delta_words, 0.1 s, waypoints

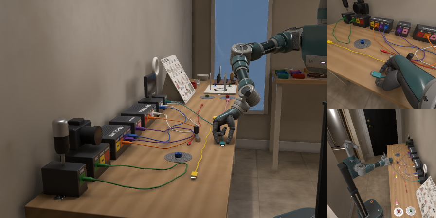R 224 438 1319, -9 85 -51, -99 0 16, 12, tips 15 28 125, 15 66 126, 6 43 74, -10 41 66, -21 39 60. Base. Camera 454, 0 23 97, 100 2 0

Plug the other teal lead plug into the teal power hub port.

R down 1 cw 1 close 8t499505500i500494500m500500500l500500500 B500500500
